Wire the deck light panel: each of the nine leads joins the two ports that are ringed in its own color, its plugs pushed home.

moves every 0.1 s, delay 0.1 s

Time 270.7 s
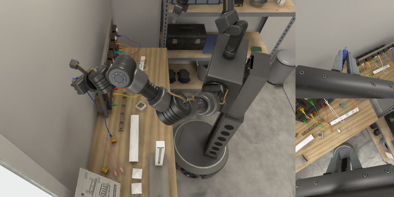C554 R540690531481598508536500593026e610632559 L427664395434558548559500581012e522662359

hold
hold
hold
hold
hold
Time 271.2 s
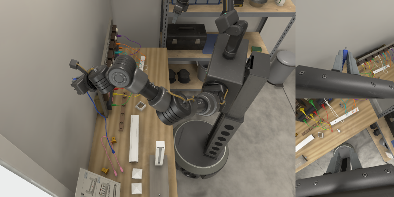C554 R540690531481598508536500593026e610632559 L427664395434558548559500581012e522662359

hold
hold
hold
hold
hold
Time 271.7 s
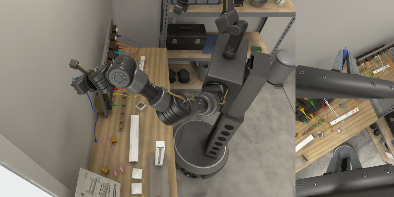C554 R540690531481598508536500593026e610632559 L427664395434558548559500581012e522662359

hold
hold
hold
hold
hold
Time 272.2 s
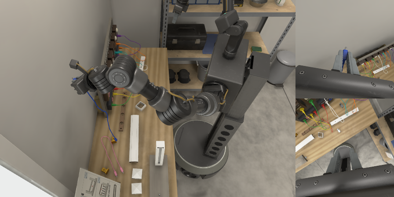C554 R540690531481598508536500593026e610632559 L427664395434558548559500581012e522662359

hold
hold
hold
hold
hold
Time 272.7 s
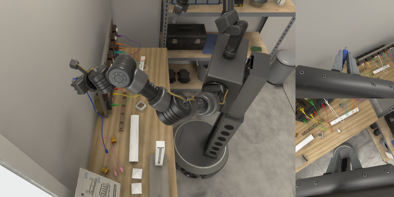C554 R540690531481598508536500593026e610632559 L427664395434558548559500581012e522662359

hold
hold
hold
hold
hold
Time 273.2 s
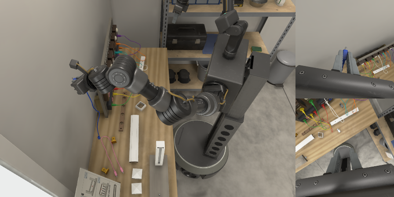C554 R540690531481598508536500593026e610632559 L427664395434558548559500581012e522662359

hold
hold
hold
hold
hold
